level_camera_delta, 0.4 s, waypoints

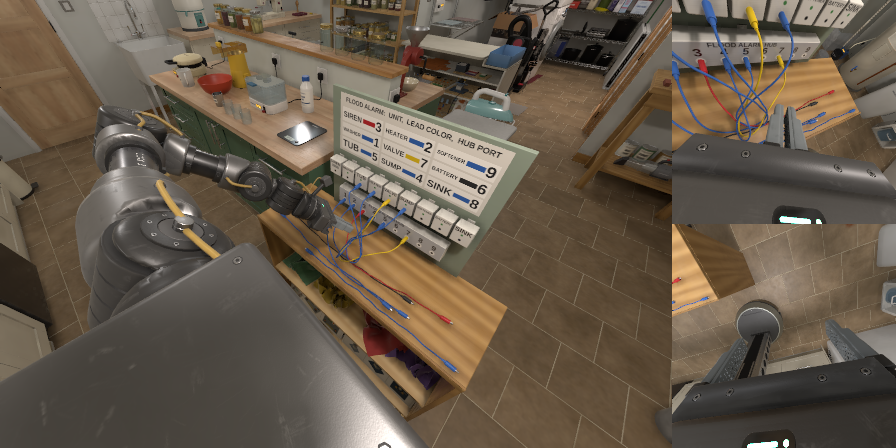R 510 303 -136, 0 100 0, 67 0 -74, 110. L 34 544 495, 78 63 7, 24 -20 -95, 4. Base. Head 48 47. Camera 745, 0 73 68, 100 0 0

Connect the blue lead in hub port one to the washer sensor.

R500500500 L587545376516545502503 E499500
